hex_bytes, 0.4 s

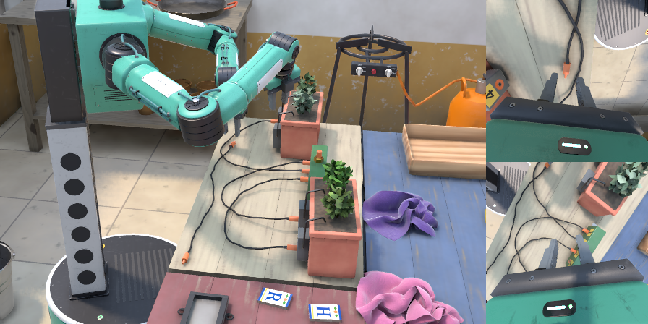R 111 791 1746, -1 94 34, 83 -19 53, 34. L -32 1004 1973, 6 99 13, -92 0 40, 34. Base. Camera 1066, 0 50 87, 100 -1 0

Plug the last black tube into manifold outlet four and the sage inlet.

64B3B76B782572EA0EB0D81180A88E7F97FD7EAB04800800800
